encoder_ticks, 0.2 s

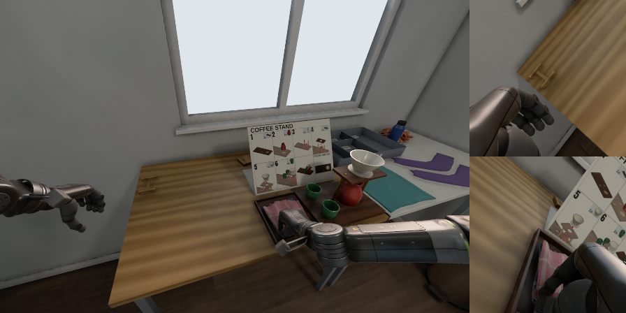R joints 94 64 -121 128 10 -55 96, 456 -231 814, 24 3 -97, 97 8 24, 0, tips 15 40 126, 16 54 126, 6 45 63, -10 43 56, -22 42 51. L joints 69 73 -54 115 70 -70 29, 477 322 953, -1 0 -100, -98 20 1, 45, tips 15 -16 125, 21 -76 125, 4 -77 125, -12 -76 121, -28 -79 109. Torso joints 244. Base. Camera 125 -13 1352, 82 -13 -55, -14 -99 1
3119,2772,668,3508,2166,1418,3136,0,15,40,126,16,54,126,6,45,63,-10,43,56,-22,42,51,2830,2878,1433,3362,2849,1246,2381,45,15,-16,125,21,-76,125,4,-77,125,-12,-76,121,-28,-79,109,244,0,0,2048

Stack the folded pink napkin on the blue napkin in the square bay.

3122,2773,669,3509,2171,1419,3132,14,15,23,124,15,71,125,6,45,72,-10,41,63,-21,39,57,2830,2878,1433,3362,2849,1246,2381,45,15,-16,125,21,-76,125,4,-77,125,-12,-76,121,-28,-78,109,244,0,0,2048
